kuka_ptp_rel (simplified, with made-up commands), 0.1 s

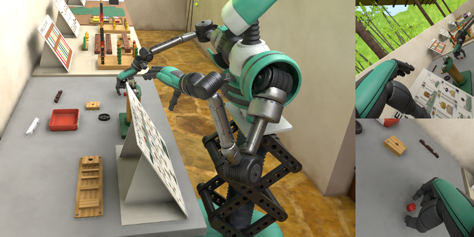R joints 116 90 -128 105 70 -36 26, 489 -437 835, 0 2 -100, 100 0 0, 24, tips 15 19 124, 15 74 125, 6 43 75, -10 41 66, -21 39 60. L joints 30 27 25 129 92 -94 -20, 410 206 1118, 31 -52 -80, -41 69 -60, 96, tips 15 12 123, 21 -106 124, 4 -106 125, -13 -107 122, -28 -104 102. Torso joints 230. Base. Camera 578 1174 1536, -20 -86 -46, -98 19 7

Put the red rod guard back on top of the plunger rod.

R: GRIP(19.1)
R: SET_thumb({thumb_x 0.1, thumb_y 4.8, thumb_z 0.0})
R: SET_index({index_x 0.1, index_y -5.2, index_z 0.0})
